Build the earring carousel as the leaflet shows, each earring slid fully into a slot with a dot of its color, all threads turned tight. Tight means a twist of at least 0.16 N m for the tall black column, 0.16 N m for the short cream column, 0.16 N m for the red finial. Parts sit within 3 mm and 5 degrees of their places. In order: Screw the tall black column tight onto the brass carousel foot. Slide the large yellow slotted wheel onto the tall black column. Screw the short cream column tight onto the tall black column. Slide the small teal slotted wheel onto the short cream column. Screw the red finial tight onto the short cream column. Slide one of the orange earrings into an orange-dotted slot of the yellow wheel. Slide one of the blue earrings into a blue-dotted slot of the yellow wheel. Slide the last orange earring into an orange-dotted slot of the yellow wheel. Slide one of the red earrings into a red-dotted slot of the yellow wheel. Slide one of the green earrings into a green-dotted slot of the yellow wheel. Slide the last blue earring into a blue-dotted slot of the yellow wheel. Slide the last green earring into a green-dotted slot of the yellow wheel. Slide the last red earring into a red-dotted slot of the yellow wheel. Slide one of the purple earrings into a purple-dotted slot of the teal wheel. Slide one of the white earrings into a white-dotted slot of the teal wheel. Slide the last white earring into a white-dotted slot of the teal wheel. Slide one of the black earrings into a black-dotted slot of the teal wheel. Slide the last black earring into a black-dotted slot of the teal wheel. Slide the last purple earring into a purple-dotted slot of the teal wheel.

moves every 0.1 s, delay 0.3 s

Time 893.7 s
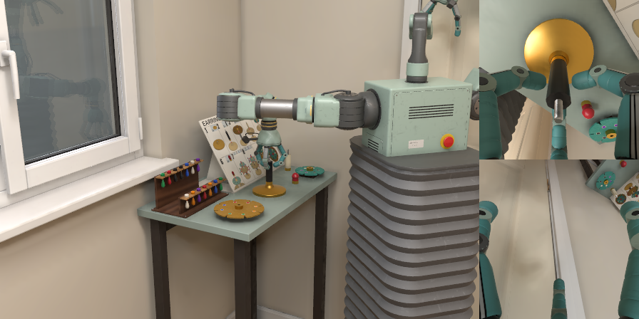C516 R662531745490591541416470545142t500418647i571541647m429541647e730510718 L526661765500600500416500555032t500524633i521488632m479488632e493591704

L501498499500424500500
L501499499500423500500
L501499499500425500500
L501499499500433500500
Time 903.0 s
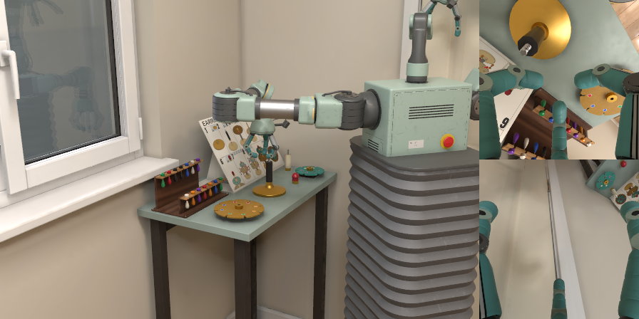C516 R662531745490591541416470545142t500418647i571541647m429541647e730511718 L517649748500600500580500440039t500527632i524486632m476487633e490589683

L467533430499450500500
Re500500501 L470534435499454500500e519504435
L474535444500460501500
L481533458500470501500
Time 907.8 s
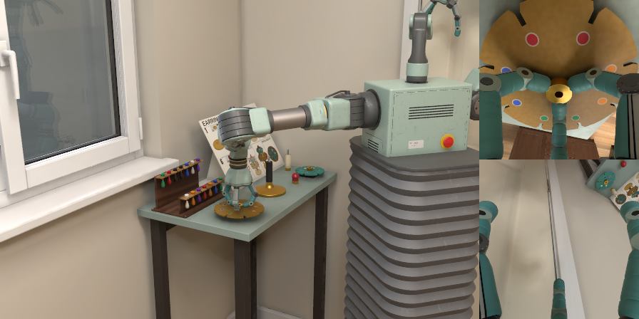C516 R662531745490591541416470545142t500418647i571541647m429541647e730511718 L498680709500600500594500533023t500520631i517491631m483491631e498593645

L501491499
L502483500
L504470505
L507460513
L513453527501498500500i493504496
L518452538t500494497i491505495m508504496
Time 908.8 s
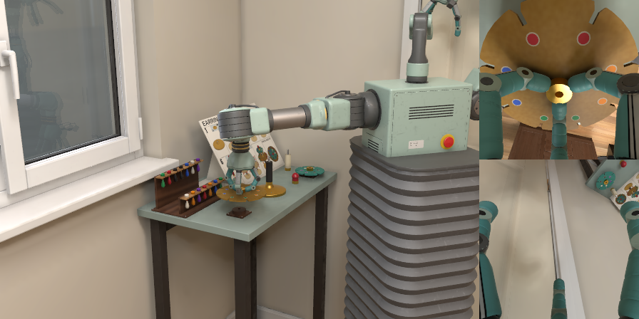C516 R662531744490591541416470545142t500418647i571541647m429541647e730511718 L501663718500600501594500535023t500520631i517491631m483491631e495591650

L528463555
L530467557e494490568
L532473558500501500500e498489573
L534479559499502500500e502486574
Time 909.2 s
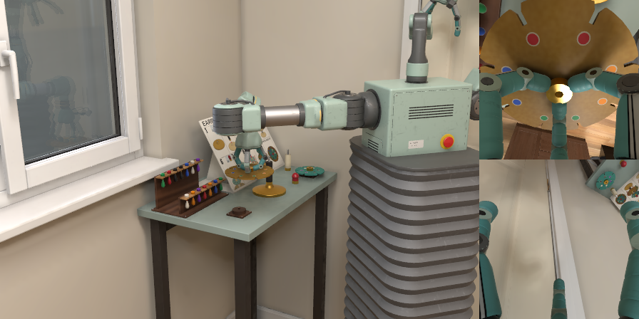C516 R662531745490591541416470545142t500418647i571541647m429541647e730511718 L509650735501600502592498538022t500520631i517491631m484491631e491590668

L533491555499504501500e506493571
L530500548499505501500e509496563
L523509534
L515512520500503500500
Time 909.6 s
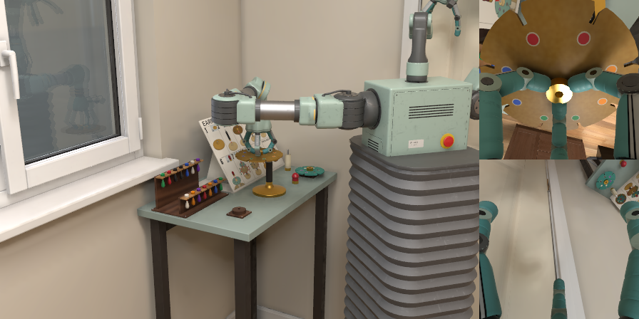C516 R662531745490591541416470545142t500418647i571541647m429541647e730511718 L519643753501600501593499537022t500520631i517491631m484491631e491587691

L508510509
hold
hold
hold
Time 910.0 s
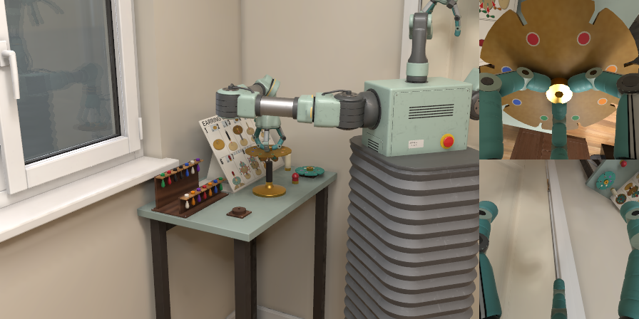C516 R662531745490591541416470545142t500418647i571541647m429541647e730510718 L526645765500600500594500534022t500520631i517491631m484491631e493587703

hold
L501499499
L500501499
L500503500
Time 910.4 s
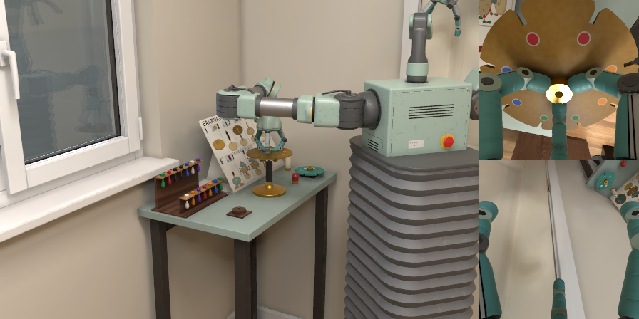C516 R662531745490591541416470545142t500418647i571541647m429541647e730510718 L526646765500600500594500533022t500520631i517491631m484491631e493588703

L500504500
L501505500
L501505500
L501505499
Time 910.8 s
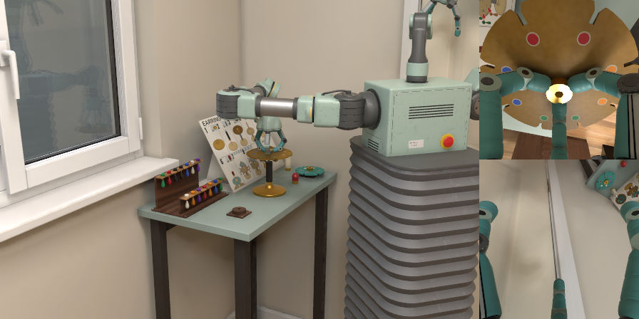C516 R662531745490591541416470545142t500418647i571541647m429541647e730510718 L526647765500600500594500533022t500520631i517491631m484491631e493588703

L501505499
L501505499i490507493m509506494
L501506499
L501505500
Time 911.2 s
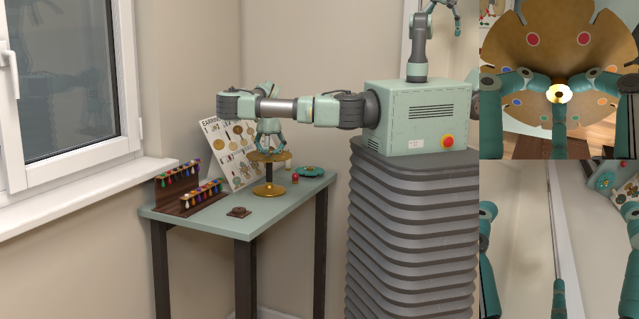C516 R662531745490591541416470545142t500418647i571541647m429541647e730510718 L526649766500600500594500533022t500520631i517491631m484491631e493589703

L501505499
L501505499
L501505499
L501505499
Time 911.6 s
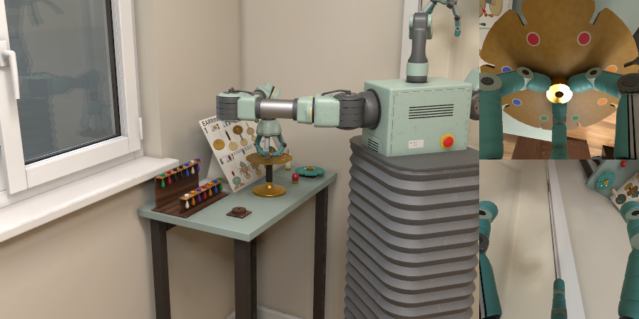C516 R662531745490591541416470545142t500418647i571541647m429541647e730510718 L526652766500600500594500533022t500520631i517491631m483491631e493590703

L501503500
hold
hold
hold
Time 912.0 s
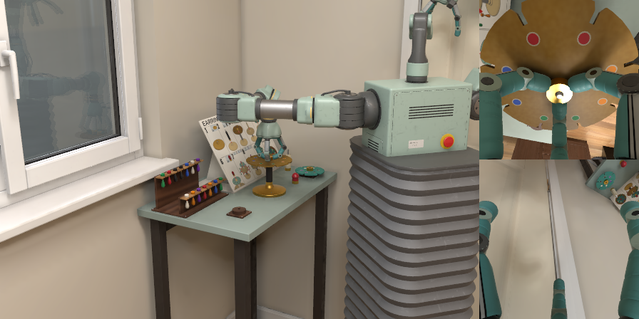C516 R662531745490591541416470545142t500418647i571541647m429541647e730510718 L526654765500600500594500533022t500520631i517491631m484491631e493591703

L501499499t500496498i494504496m505503497
Lt500499500i499500500m501500500
Lt500501500i501499500m499499500
Lt500503500i502499500m498499500
Lt500504500i503498500m497498500
Lt500506500i505497500m495497500
